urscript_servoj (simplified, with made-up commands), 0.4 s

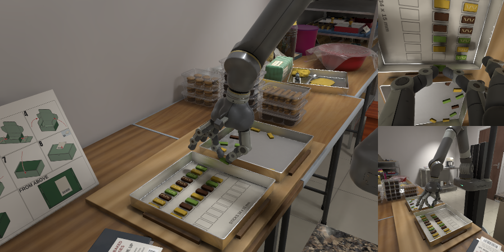R joints -30 22 -7 126 -6 27 7, 491 174 92, 16 2 -99, 97 15 16, 7, tips 0 -17 175, 30 94 176, 0 14 177, -30 95 176. Torso joints 665. Camera -60 897 608, 63 -65 -43, -72 -69 -1
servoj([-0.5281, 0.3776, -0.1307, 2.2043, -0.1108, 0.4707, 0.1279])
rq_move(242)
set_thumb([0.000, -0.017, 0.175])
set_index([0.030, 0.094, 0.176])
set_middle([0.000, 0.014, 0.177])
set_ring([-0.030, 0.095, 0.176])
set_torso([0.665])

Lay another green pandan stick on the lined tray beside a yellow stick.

servoj([-0.5437, 0.4728, -0.1218, 2.1972, -0.0743, 0.3614, 0.1881])
rq_move(255)
set_thumb([0.000, -0.013, 0.174])
set_middle([0.000, 0.008, 0.175])
set_ring([-0.030, 0.094, 0.176])
